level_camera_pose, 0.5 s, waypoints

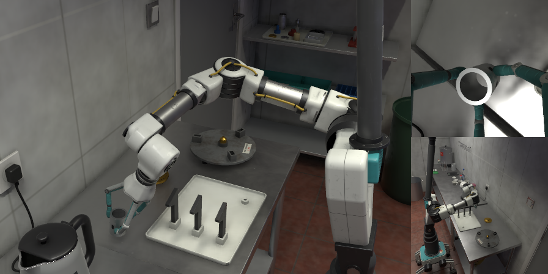R -229 834 977, -45 87 19, 80 49 -34, 44, tips 0 -28 198, 26 14 199, -24 14 199. Base. Camera 897, 1 50 87, 100 -2 0
R443709494455587519580549466044t500500500i500500500m500500500 B500500500

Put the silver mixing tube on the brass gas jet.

R444706496456588519580548465029t500509498i480493495m520493494
